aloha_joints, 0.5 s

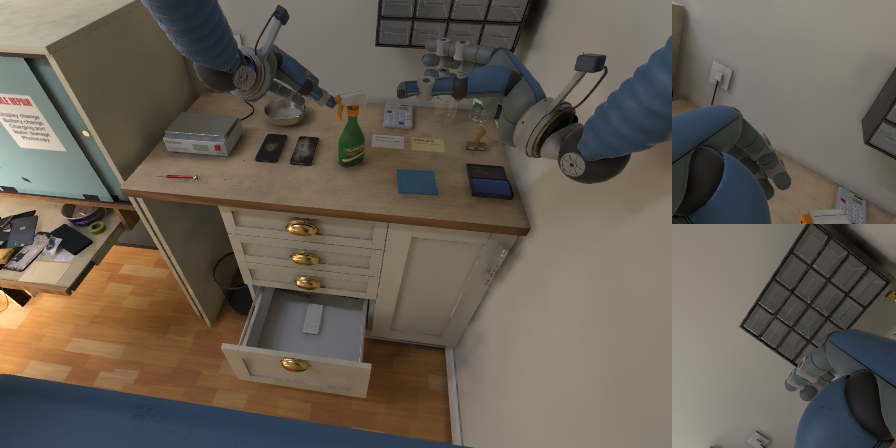R joints 132 6 5 114 -40 70 94, 766 -58 1095, 28 96 -4, 96 -28 1, 154, tips 26 -17 196, 37 167 199, 7 168 200, -22 168 194. L joints 131 -3 -1 97 -22 28 82, 901 170 974, 45 -64 -62, -81 -58 1, 75, tips 27 -24 198, 37 -125 200, 7 -125 200, -22 -127 194. Torso joints 382. Head 8 46. Camera 104 11 1360, 68 10 -72, 14 -99 0
[2.288, -0.048, -0.024, 1.695, -0.376, 0.488, 1.429, 0.49, 0.027, -0.024, 0.198, 0.037, -0.125, 0.200, 0.007, -0.125, 0.200, -0.022, -0.127, 0.194, 2.304, 0.096, 0.083, 1.983, -0.693, 1.220, 1.636, 1.00, 0.026, -0.017, 0.196, 0.037, 0.167, 0.199, 0.007, 0.168, 0.200, -0.022, 0.168, 0.194, 0.382, 0.140, 0.801]

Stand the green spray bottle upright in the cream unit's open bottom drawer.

[2.247, -0.126, -0.027, 1.564, -0.321, 0.357, 1.421, 0.49, 0.027, -0.024, 0.198, 0.037, -0.125, 0.200, 0.007, -0.125, 0.200, -0.022, -0.126, 0.194, 2.304, 0.097, 0.082, 1.984, -0.696, 1.222, 1.636, 1.00, 0.026, -0.017, 0.196, 0.037, 0.167, 0.199, 0.007, 0.168, 0.200, -0.022, 0.168, 0.194, 0.382, 0.140, 0.801]
